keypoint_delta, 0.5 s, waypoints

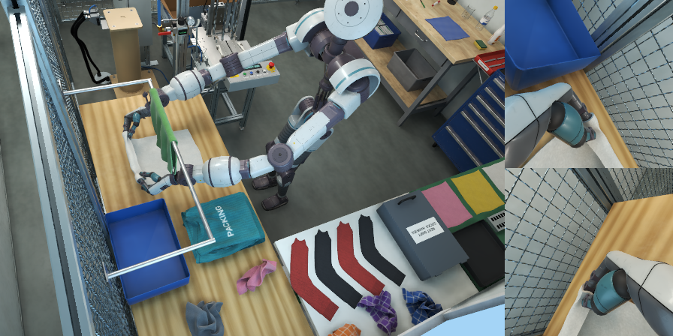R -355 1568 1169, -14 28 -95, -81 52 28, 0, tips 22 46 154, 31 64 155, 7 61 154. L -250 1578 925, -78 28 56, 36 -52 77, 0, tips 21 -45 154, 30 -65 155, 5 -62 154. Base. Camera 1669, 16 82 55, 98 -19 0

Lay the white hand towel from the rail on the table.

R509507506512520505516524507t504536484i496475488m500490494 L507506510513521504517525506t505464484i499526488m502510494 B500500500
